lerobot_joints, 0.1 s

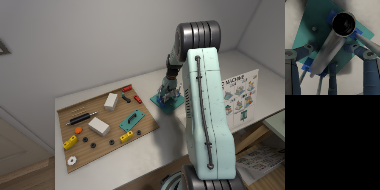R joints 39 43 90 9 41 -48, 408 -350 46, 0 2 -100, 100 4 0, 63, tips 0 -46 146, 32 19 146, -30 18 146. Torso joints 273. Base. Head -39 48. Camera 34 160 722, 52 -42 -74, -63 -78 0
{"j1.pos": 39.2, "j2.pos": 42.8, "j3.pos": 90.5, "j4.pos": 8.7, "j5.pos": 41.5, "j6.pos": -47.9, "grip.pos": 44, "thumb_x.pos": 0.0, "thumb_y.pos": -46.0, "thumb_z.pos": 146.5, "index_x.pos": 31.6, "index_y.pos": 19.4, "index_z.pos": 146.2, "middle_x.pos": -30.3, "middle_y.pos": 18.5, "middle_z.pos": 146.0, "t1.pos": 273.4, "forward.pos": 0.0, "left.pos": 0.0, "turn_left.pos": 0.0, "pan.pos": -39.0, "tilt.pos": 48.0}

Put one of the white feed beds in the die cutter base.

{"j1.pos": 39.2, "j2.pos": 42.8, "j3.pos": 90.5, "j4.pos": 8.7, "j5.pos": 41.5, "j6.pos": -47.9, "grip.pos": 42, "thumb_x.pos": 0.0, "thumb_y.pos": -38.2, "thumb_z.pos": 146.4, "index_x.pos": 33.0, "index_y.pos": 19.8, "index_z.pos": 146.4, "middle_x.pos": -32.6, "middle_y.pos": 18.7, "middle_z.pos": 146.1, "t1.pos": 273.4, "forward.pos": -0.2, "left.pos": 0.0, "turn_left.pos": 0.0, "pan.pos": -38.8, "tilt.pos": 48.0}
